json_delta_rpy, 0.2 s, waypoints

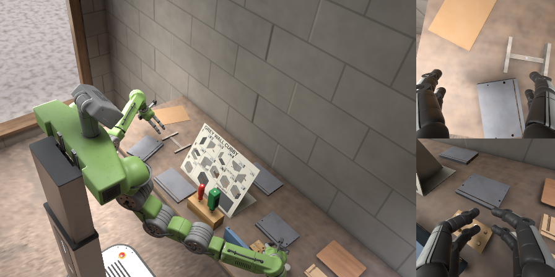R 533 -606 893, 67 38 -64, 49 -87 0, 20, tips 18 -18 146, 18 18 147, -18 18 146, -18 -18 146. L 565 402 910, 37 4 -93, 12 -99 0, 126, tips 18 84 140, 18 -84 141, -18 -84 141, -18 84 141. Base. Camera -359 -992 2340, 52 52 -67, 75 -65 8

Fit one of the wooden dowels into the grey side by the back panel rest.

{"right": {"position": {"x": 0.0, "y": 0.0, "z": -10.0}, "thumb": {"thumb_x": 0.0, "thumb_y": -0.7, "thumb_z": 0.2}, "index": {"index_x": 0.0, "index_y": 0.2, "index_z": -0.1}, "middle": {"middle_x": 0.0, "middle_y": 1.2, "middle_z": 0.2}, "ring": {"ring_x": 0.0, "ring_y": 0.4, "ring_z": 0.2}}, "left": {"position": {"x": -0.1, "y": 0.6, "z": -0.2}, "rotation": {"roll": -0.1, "pitch": -0.3, "yaw": 0.0}, "thumb": {"thumb_x": 0.0, "thumb_y": 0.1, "thumb_z": 0.0}, "index": {"index_x": 0.0, "index_y": -0.3, "index_z": -0.1}, "middle": {"middle_x": 0.0, "middle_y": -0.4, "middle_z": -0.2}, "ring": {"ring_x": 0.0, "ring_y": -0.4, "ring_z": -0.3}}, "base": {"forward": 0.4, "left": 0.3, "turn_left": 0.0}}
